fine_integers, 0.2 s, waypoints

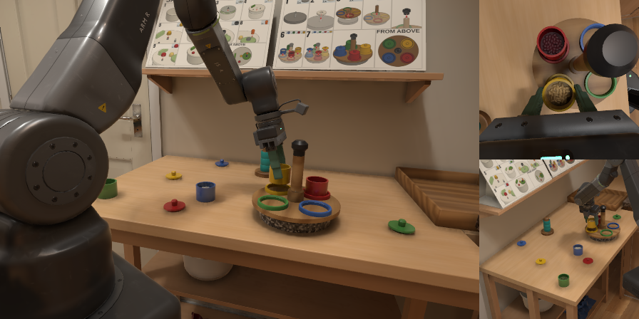R 577 -29 960, 9 -26 -96, -94 -34 0, 54. Base. Camera -36 -376 1168, 76 60 -25, 62 -78 3
57686,-2873,95974,24196,-17073,3375,5441,0,0,0

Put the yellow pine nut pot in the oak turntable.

57650,-2893,95025,24318,-16978,3392,4231,-22,4,1
